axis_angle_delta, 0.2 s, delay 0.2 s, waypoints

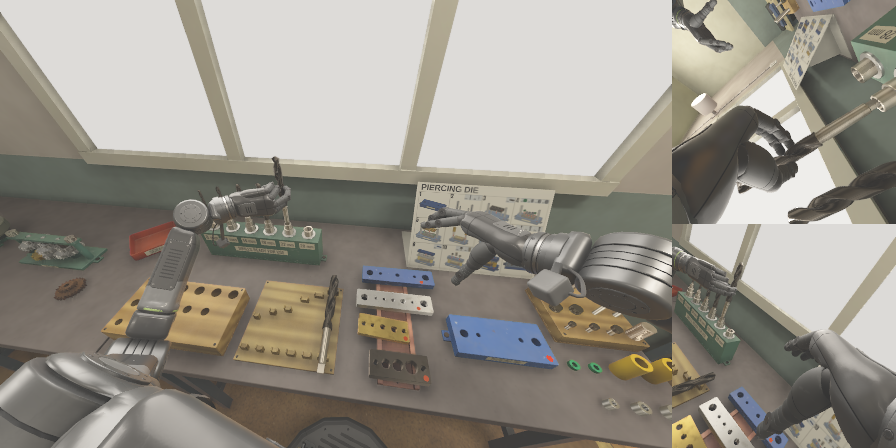R 419 -52 303, 18 45 -88, 66 60 44, 96, tips 15 -12 123, 21 106 124, 4 106 125, -13 107 122, -28 104 102. L 519 378 279, 100 -1 -1, 1 100 0, 15, tips 16 -32 124, 24 -61 125, 6 -61 125, -10 -43 56, -22 -42 51. Base. Head 21 41. Camera 71 32 626, 70 28 -66, 36 -93 0

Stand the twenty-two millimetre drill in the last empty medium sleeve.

right position: 0.0 0.0 0.0
left position: 0.0 0.0 0.1; rotation: -0.74 -0.67 0.05 0.5; gripper: 1.5; thumb: 0.0 0.1 0.0; index: 0.0 -0.1 0.0; middle: 0.0 -0.1 0.0; ring: 0.0 0.1 0.0; little: 0.0 0.0 0.0
base: 0.0 0.0 0.0
head: 0.1 0.0
